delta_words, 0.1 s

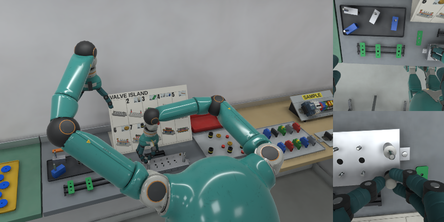R -29 921 942, -6 100 -2, -93 -7 -36, 6, tips 0 -13 146, 12 9 147, -12 13 147. L -250 630 902, 0 100 0, 94 0 35, 126, tips 0 75 145, 12 -74 147, -12 -74 147. Base. Camera 982, 4 57 82, 100 -7 0

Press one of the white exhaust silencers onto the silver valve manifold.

R up 1 open 5t500497499i500504499m500503499 L right 0 B500500500
